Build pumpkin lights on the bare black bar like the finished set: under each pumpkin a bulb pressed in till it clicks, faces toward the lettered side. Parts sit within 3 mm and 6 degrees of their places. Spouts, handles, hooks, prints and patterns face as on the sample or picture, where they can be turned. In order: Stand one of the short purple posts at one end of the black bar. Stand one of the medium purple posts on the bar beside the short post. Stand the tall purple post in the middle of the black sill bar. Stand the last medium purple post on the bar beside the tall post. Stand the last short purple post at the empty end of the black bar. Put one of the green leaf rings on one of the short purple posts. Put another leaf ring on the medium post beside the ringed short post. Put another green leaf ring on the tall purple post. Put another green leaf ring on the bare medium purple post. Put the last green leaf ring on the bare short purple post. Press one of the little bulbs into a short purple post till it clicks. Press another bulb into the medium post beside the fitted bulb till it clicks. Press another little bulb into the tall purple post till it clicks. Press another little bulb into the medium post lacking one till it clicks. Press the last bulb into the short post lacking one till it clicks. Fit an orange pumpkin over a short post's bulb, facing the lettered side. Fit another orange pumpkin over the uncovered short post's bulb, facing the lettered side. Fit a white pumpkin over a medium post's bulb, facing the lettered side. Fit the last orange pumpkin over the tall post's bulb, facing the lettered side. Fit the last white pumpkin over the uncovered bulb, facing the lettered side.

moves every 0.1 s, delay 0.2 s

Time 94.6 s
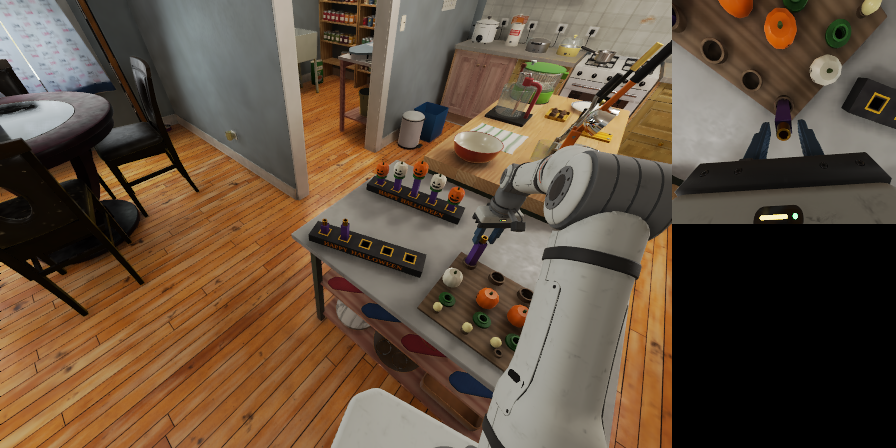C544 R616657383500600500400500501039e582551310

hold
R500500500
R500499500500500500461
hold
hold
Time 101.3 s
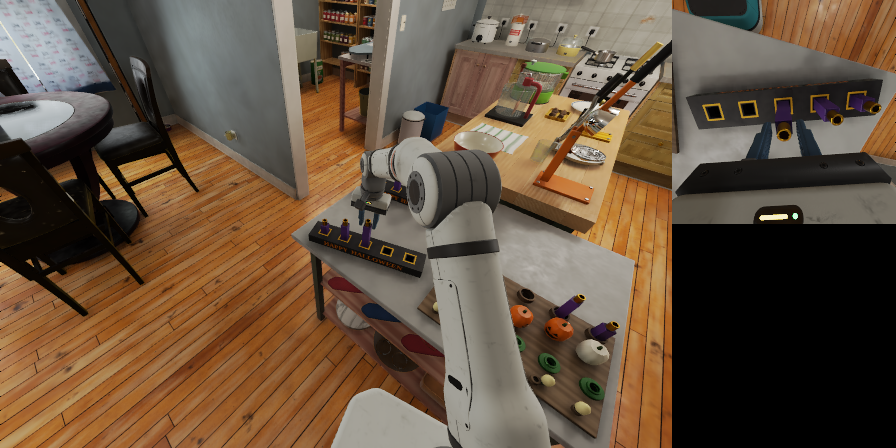C544 R529651402500600501409499541035e539552318

R537478483499503500500
R549487478499505500500
R552493476500506500500
R553498475500507500500
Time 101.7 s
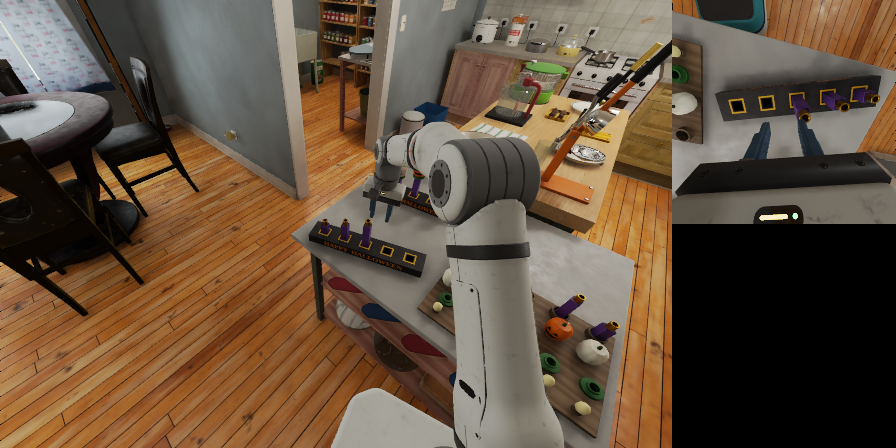C544 R542641396500600500411500545039e545544311

R553500474500508500500
R553501475500508500500
R553501475500508499500
R553501475499508499500
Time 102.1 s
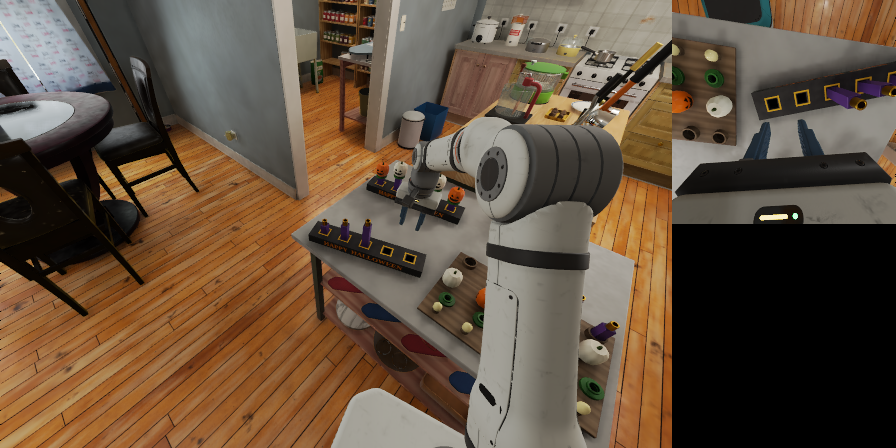C544 R563641385499600501416499554039e555537304

R553501475499507499500
R553501475500507500500
R553501475500508500500
R553501475500508500500
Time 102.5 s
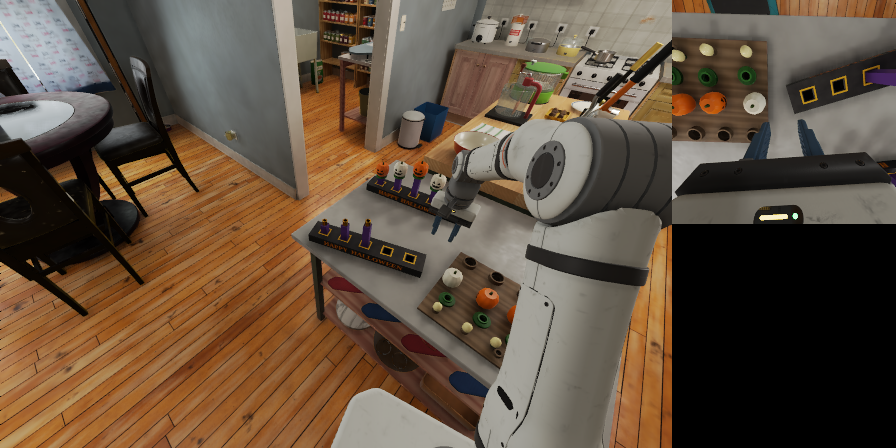C544 R588641373499600501423499564039e564534298

R553502475499508499500
R553501475500507499500
R553501475500507499500
R553501474500508500500
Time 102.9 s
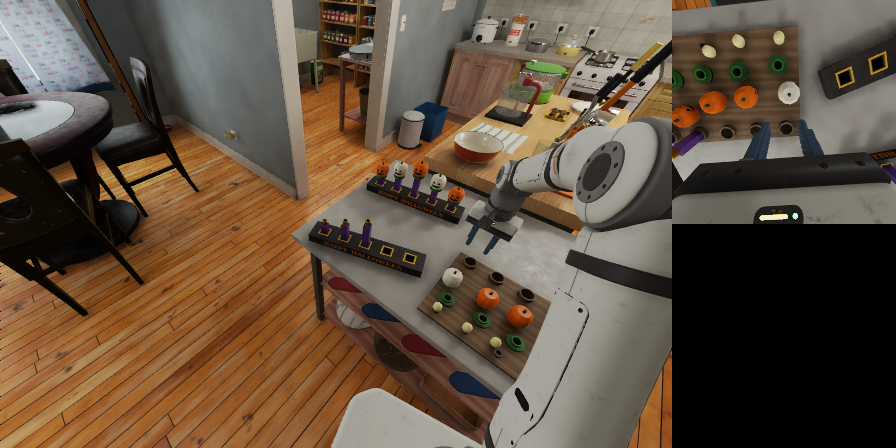C544 R607642364500600500429499571039e573533293

R553501475499508500500
R553501475499508499500
R552502475500507499500
R552502475500508499500
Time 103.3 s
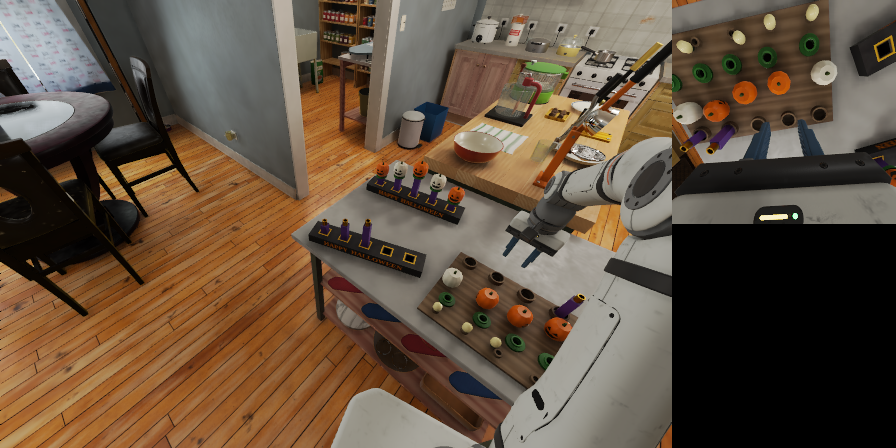C544 R628642354500600500438500578039e583534289

R553503475500508500500
R553506475500507500500
R551509476500506499500
R544515479500504499500
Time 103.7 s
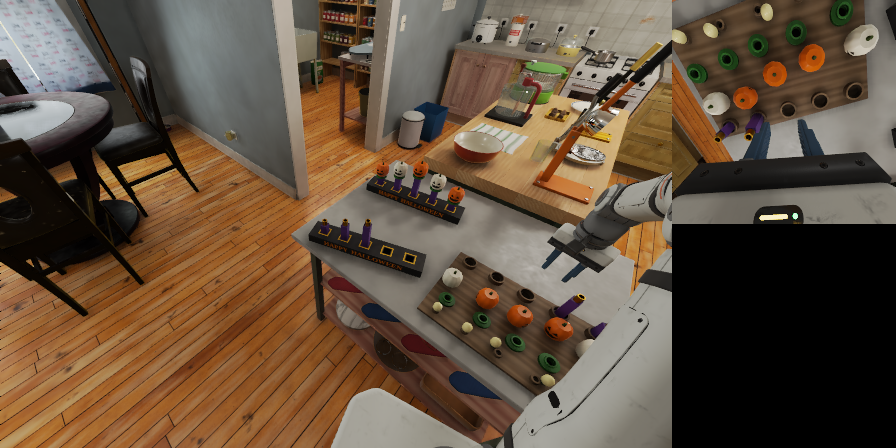C544 R652644342500600500447499585039e593538286

R535521483
R520522491500501500500
R508517497
R500509500
